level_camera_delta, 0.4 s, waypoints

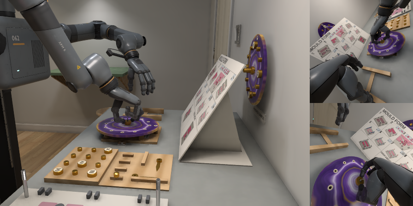R -89 281 824, 0 100 -1, 98 0 22, 9, tips 15 27 108, 25 62 109, 6 45 63, -14 42 57. L -72 212 1062, 0 100 0, -68 0 74, 82, tips 17 3 124, 28 -96 124, 6 -96 125, -17 -96 121. Base. Camera 313, 0 25 97, 100 0 0

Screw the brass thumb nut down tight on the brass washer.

R497502502499587499491t505510496i499492496m500500500r500500500 L500500500t500499500i500500500m500500500r500500500
